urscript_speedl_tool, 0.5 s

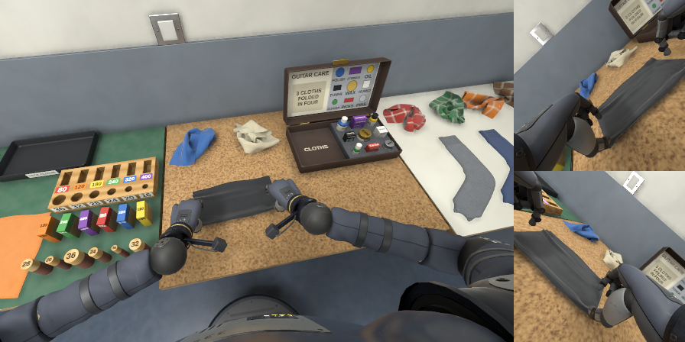R 51 640 337, -13 96 24, -44 -28 85, 20, tips 15 23 124, 15 71 125, 6 44 74, -10 40 66, -22 39 60. L -172 639 280, -1 96 28, 3 28 -96, 21, tips 15 -22 124, 15 -72 125, 6 -44 74, -10 -40 66, -21 -39 60. Base. Head -8 55. Camera 691, 0 82 58, 100 0 0

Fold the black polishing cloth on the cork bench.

speedl(in_tool([-0.017, 0.098, -0.067, 0.44, 0.00, 0.00]), a=5) # right
rq_move(182) # right
set_thumb([0.000, -0.004, 0.000]) # right
set_index([-0.002, 0.001, 0.000]) # right
set_middle([0.000, 0.000, 0.000]) # right
set_ring([0.000, 0.000, 0.000]) # right
set_little([0.000, 0.000, 0.000]) # right
speedl(in_tool([-0.047, -0.091, -0.070, -0.44, 0.01, -0.01]), a=5) # left
rq_move(182) # left
set_thumb([0.000, 0.002, 0.000]) # left
set_index([0.000, -0.004, 0.000]) # left
set_middle([0.000, 0.000, 0.000]) # left
set_ring([0.000, 0.000, 0.000]) # left
set_little([0.000, 0.000, 0.000]) # left
set_base([0.000, 0.000, 0.000])
set_head([0.00, 0.00])
